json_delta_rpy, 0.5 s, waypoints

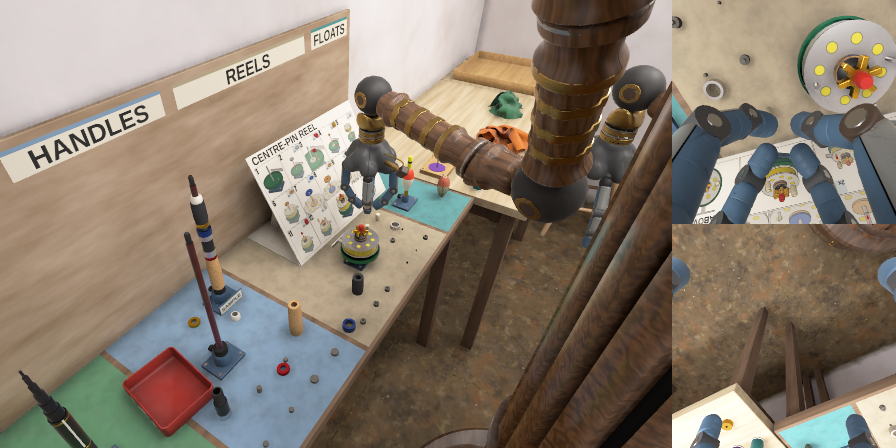R 506 7 185, 0 0 -100, 0 100 0, 195, tips 0 -110 179, 109 0 179, 0 109 179, -109 0 179. L 465 495 124, -1 -1 -100, -99 -17 1, 24, tips 0 22 179, 21 0 179, 0 -21 179, -22 0 179. Base. Camera -391 301 764, 74 24 -63, 31 -95 0

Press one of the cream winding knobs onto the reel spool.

{"right": {"position": {"x": -0.3, "y": 0.0, "z": 0.0}}, "left": {"position": {"x": 89.7, "y": -7.8, "z": -61.5}, "rotation": {"roll": 0.9, "pitch": -0.5, "yaw": 8.3}, "index": {"index_x": -0.2, "index_y": -0.1, "index_z": 0.2}, "middle": {"middle_x": 0.0, "middle_y": -0.6, "middle_z": -0.4}, "ring": {"ring_x": -0.6, "ring_y": 0.0, "ring_z": -0.4}}, "base": {"forward": 0.0, "left": 0.1, "turn_left": 0.0}}
